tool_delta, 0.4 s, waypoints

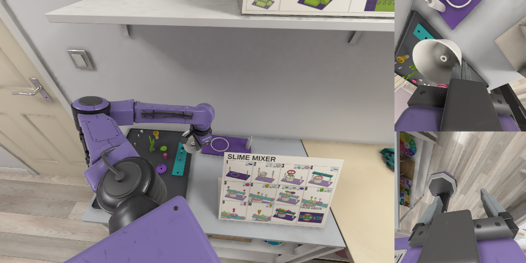R 452 408 -242, 0 100 0, 53 0 -85, 94. L 6 605 484, -7 99 12, 49 14 -86, 4. Base. Head 58 46. Camera 772, 0 72 69, 100 0 0

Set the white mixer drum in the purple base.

R500500500 L592485477503509549496 E499500
